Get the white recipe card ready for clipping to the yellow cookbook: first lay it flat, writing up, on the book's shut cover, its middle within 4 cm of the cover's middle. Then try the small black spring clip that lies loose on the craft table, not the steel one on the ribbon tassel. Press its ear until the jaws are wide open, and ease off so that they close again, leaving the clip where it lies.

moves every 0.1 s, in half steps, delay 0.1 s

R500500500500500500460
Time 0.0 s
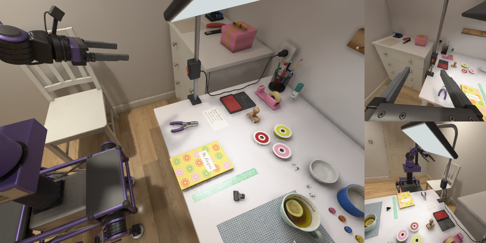C551 R448570381573539556560501420080e321513363

R527518496500506504460
R570546488496514509460
R599564483494518513460
R604568484496520514460e613518547
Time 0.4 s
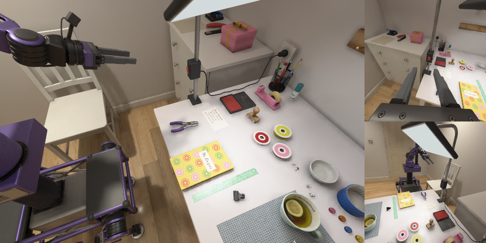C551 R458576380575544550555502416036e329513366

R601566484496520514471e607530545
R602568483494520513500e604534539
R602568483494522513500e602536530
R601568484496522514500e600540522
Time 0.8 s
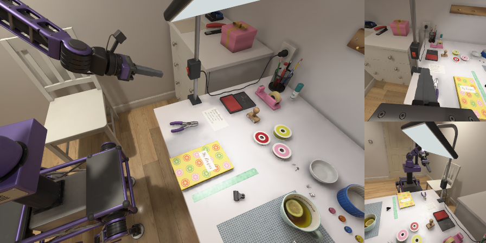C551 R483594375576555534539504408000e359520377

R600566481496520514500e601542513
R600566481494520513500e600542503
R600566481494520513500e599540495
R602568483494520513500e600542486
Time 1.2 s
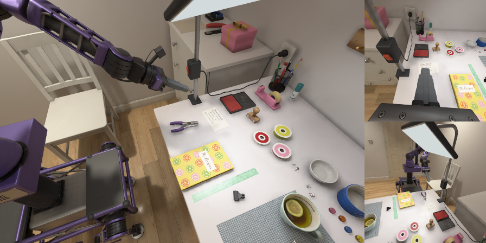C551 R503607372575563522526504403000e376527379

R602568483496522514500e601548480
R598568485496522514500e596564481
R590566487494518513500e583582489
R577564488495512508500e568590494
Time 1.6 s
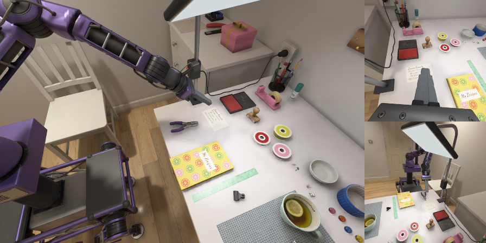C551 R527625368569572507508502400000e402543374

R566562490497510505500
R562562493498510506500
R544548495498508506500
R518522498
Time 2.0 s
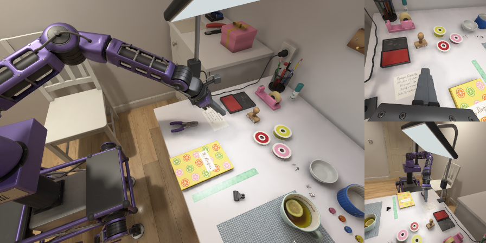C551 R539638366565576500500500400000e414561372

R502502501
hold
hold
hold
R507516500
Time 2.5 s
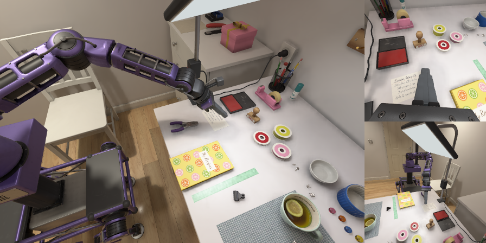C551 R540638366565576500500500400000e414562371

R514532497
R518540495
R517538496
R517538496
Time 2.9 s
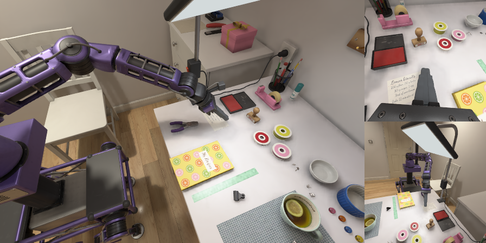C551 R543645365565576500500500400000e418568369

R514536497
R508532498
R504526500500498500500
R511516505498490499500
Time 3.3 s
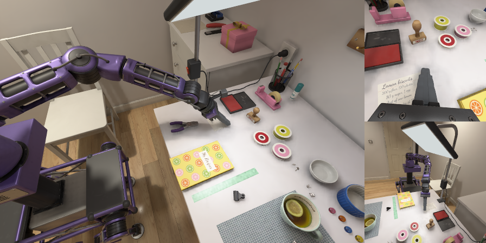C551 R545652365565576500500500400000e421573366

R520506510498478499500e522502474
R526506519500464500500e533498457
R525506528500454500500
R515504536500450500500
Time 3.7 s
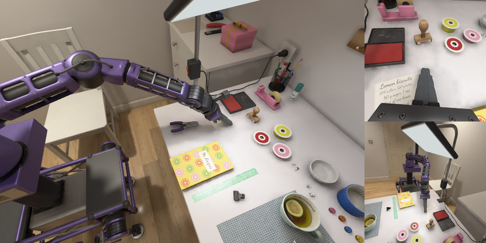C551 R548653367565576510516500401000e425573361

R500504540499448502500
R488504545500448500500
R477504547500448500500
R463504550500448500500
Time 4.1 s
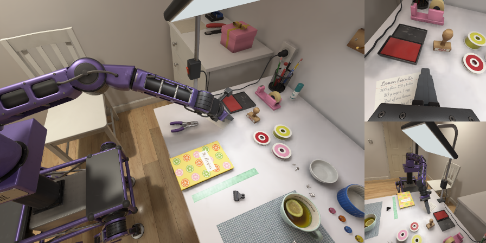C551 R548653377555575537556500417000e432572349

R455506547500450500500e504502491
R457506541499458502500
R464506534499470502500
R479506517500484500500
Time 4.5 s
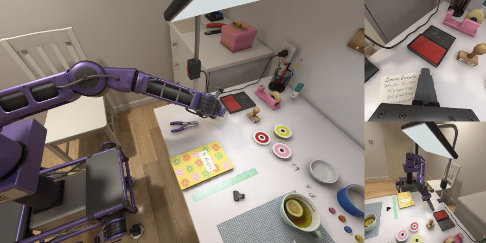C551 R540653386539575553580500441000e433571348

R493506507
hold
hold
hold
R483508501499492502500
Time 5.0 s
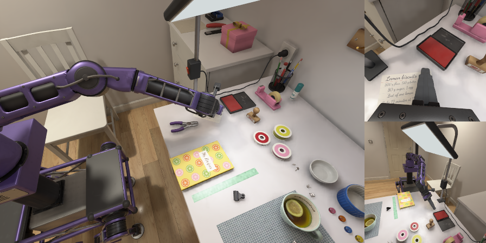C551 R538653388537575555583499445000e433571348

R465510503499482502500
R441510507499472502500
R422512509498464503500
R413512513498464503500
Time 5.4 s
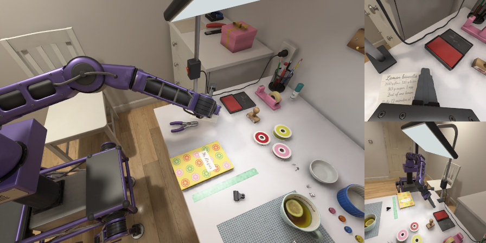C551 R529653389528575560591499459000e431565350

R412512514498468503500e479468525
R411512516498472503500e475470531
R413512517499478502500
R413514517498480503500
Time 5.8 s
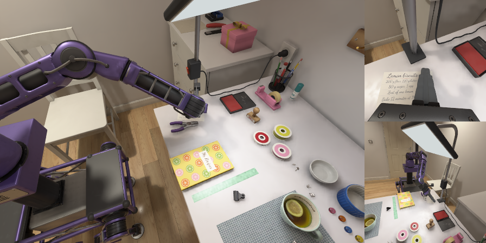C551 R513653392515575565598499479000e428559354

R412514514496484502500
R410514511496488502500
R409514508498490503500e465466528
R410516499498492503500e468470524
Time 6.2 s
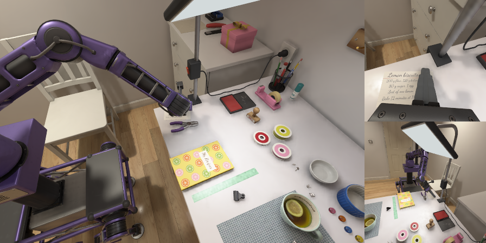C551 R492652395507575566600499491000e419547360

R414516492498492503500e469468518
R425516487
R440516485
R464516489495498504500
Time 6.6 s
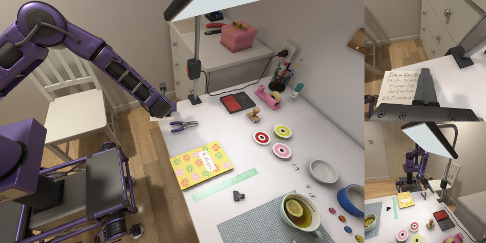C551 R478652394505574567600498495000e415541362

hold
hold
hold
R496492495505508510500
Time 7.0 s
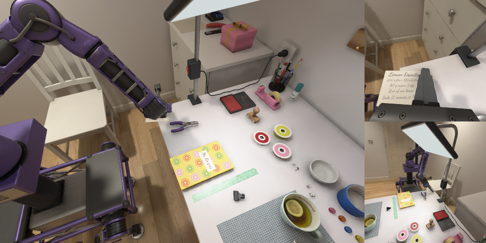C551 R474652393504574567600499496000e414539362

R495472492516520515500
R485460486529530521500
R465464480538536527530e511476464
R459472476540540526500e514484464
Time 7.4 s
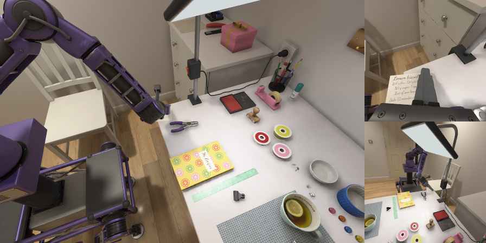C551 R471646391507563577597514480000e416534355

R457480474541540524500e521494464
R461484475543538526500e528506464
R463490476542538527500e532516466
R466494478540538526500e533524467
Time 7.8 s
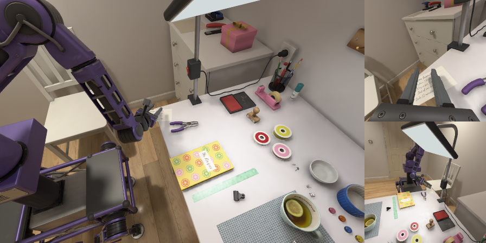C551 R462642385523539589582541460030e421535348

R468496479541538524500e537534469
R470500480543538526500e538544470
R470502480543538526500e540552468
R469506478540538526500e547556438
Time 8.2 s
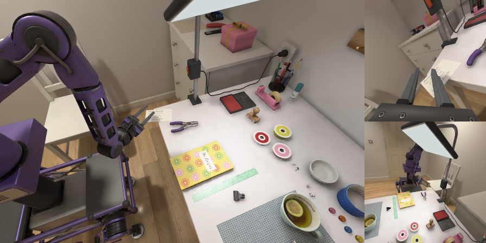C551 R455641381545518588558569456030e429543341

R469510478540538526500e556570403
R468512477541538524500e555590390
R465516480541538524500e545614386
R470526480543538526500e533638383
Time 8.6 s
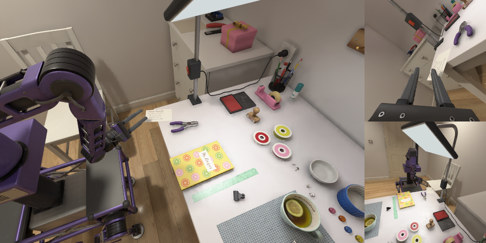C551 R449642376565505576533588466030e438556324

R476534485543538526500
R488544492541538524500e491664399
R497548498537534524500e469668389
R502530497524522515500e473602439
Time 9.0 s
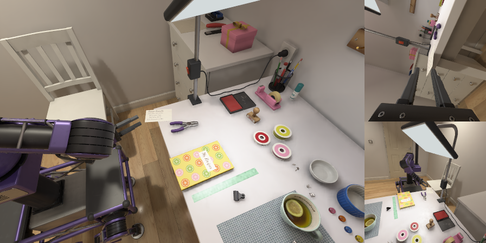C551 R444651373587500549504600493030e440598295

Re490530486
hold
hold
R521498511e494506477
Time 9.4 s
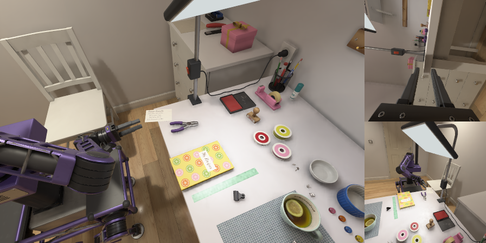C551 R444653373590500544500600500030e438602293

R544496521e486514455
R554494523e487512458
R550496523500498500470e494500480
R530498512
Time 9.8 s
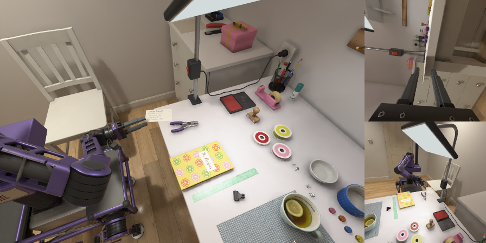C551 R452652377590500544500600500030e436604287

R509498504500500500500
R500500500
hold
hold
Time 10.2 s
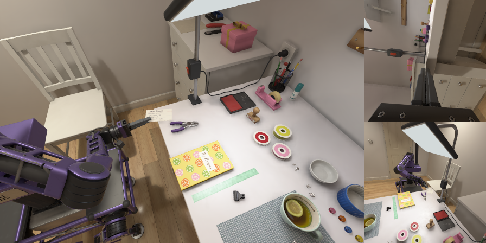C551 R456652378590500544500600500000e436603286

R500496500
R500478500
R501456498
R509448487499498502500
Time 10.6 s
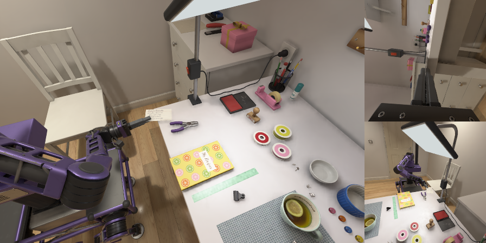C551 R456648378590500544500600500000e437600285

R521450471497498505500
R539456451495498508500
R552464434493496510500
R558468425492494512500
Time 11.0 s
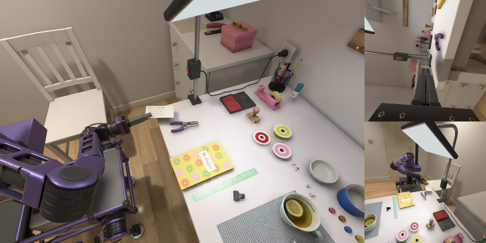C551 R461639372589504545496600497000e436588276

R558470425493494515500
R559472424493494515500
R560476422491494513500
R561482420491494513500
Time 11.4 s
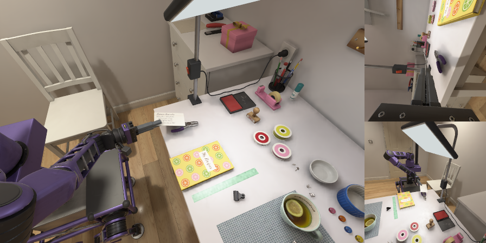C551 R474632356586515549487599492000e427563259

R561486420491494513500
R560492422491494513500
R561498420491494513500e452460471
R561502420493494515500e457482467
